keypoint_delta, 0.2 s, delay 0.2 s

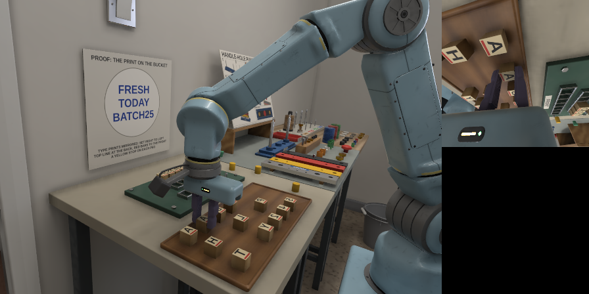R -22 261 465, 0 100 0, -85 0 52, 23. Camera 291, 2 25 97, 100 -8 0

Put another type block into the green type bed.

R500484502496500503503500498
